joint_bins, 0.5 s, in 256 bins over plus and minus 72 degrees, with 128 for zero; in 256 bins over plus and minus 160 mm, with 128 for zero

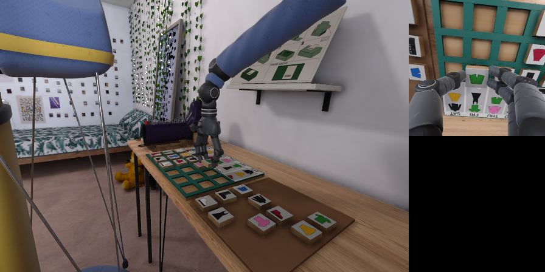R joints 76 45 -116 126 -66 -31 86, 482 -215 816, 4 0 -100, 15 99 0, 44, tips 0 -34 176, 15 33 178, -15 33 178. Torso joints 851. Camera -17 -719 1083, 66 71 -23, 74 -68 4

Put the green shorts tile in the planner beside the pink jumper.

123 110 128 129 122 125 150 49 128 128 128 128 128 128 128 128 128 128
